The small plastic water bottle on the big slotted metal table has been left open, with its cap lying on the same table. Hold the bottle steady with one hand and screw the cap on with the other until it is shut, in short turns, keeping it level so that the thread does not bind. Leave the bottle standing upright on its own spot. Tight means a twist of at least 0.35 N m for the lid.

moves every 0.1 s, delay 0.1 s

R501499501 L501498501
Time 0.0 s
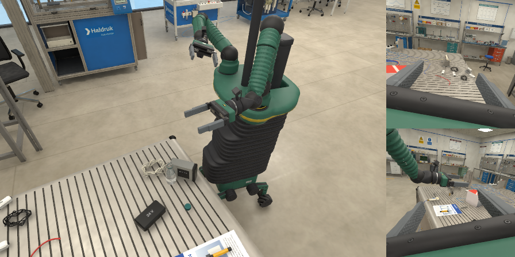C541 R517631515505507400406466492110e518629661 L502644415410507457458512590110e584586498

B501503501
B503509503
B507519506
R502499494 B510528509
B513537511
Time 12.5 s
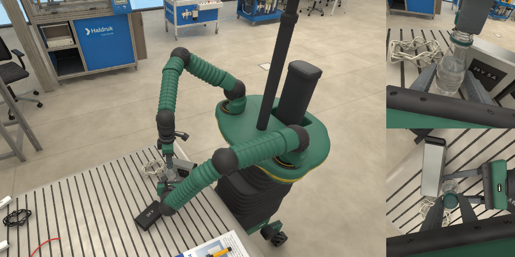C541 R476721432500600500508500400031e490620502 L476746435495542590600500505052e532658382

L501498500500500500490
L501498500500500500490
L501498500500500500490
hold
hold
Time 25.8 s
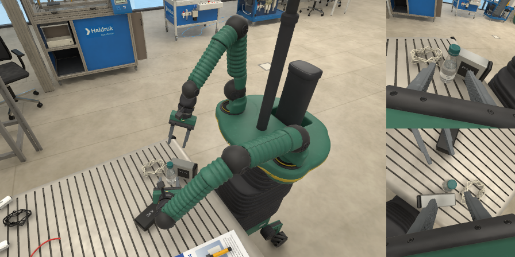C541 R485697440476595479403479514058e548585496 L477723411495542590600500506063e538647374

done
